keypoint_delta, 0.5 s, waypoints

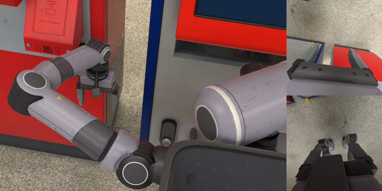R 335 1015 875, 0 100 0, 99 0 -17, 94. L -77 1047 988, 0 100 0, -99 0 17, 94. Camera 1750, 4 71 70, 100 -6 0

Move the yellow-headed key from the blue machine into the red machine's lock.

R500547500 L500547500
